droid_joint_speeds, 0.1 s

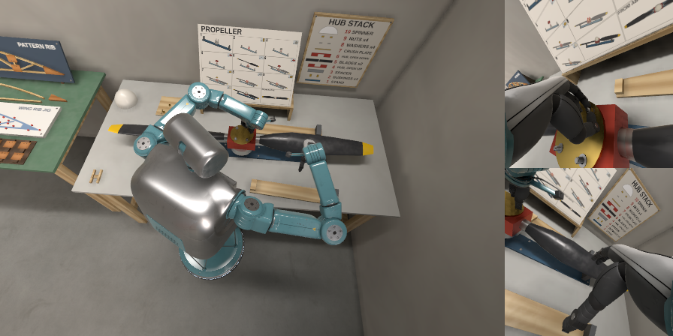R joints 77 69 -39 126 79 -89 35, 451 -289 293, 0 0 -100, 97 26 0, 96, tips 15 -22 118, 21 115 118, 4 117 120. L joints 112 0 -109 81 86 -104 145, 513 52 168, 0 0 -100, -37 -93 0, 2, tips 18 -34 106, 19 -59 108, 7 -43 71. Torso joints 275. Base. Camera -155 -367 1199, 42 23 -88, 55 -83 4

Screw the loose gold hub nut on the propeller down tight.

[0.00, 0.00, 0.00, -0.01, 0.00, 0.00, -0.01, 0.00, 0.000, 0.000, 0.000, 0.000, 0.000, 0.000, 0.000, 0.000, 0.000, 0.12, 0.36, -0.03, 0.76, -0.57, 0.51, -0.83, 1.00, 0.000, 0.000, 0.000, 0.000, 0.000, 0.000, 0.000, 0.000, 0.000, 0.000, 0.000, 0.000, 0.00]
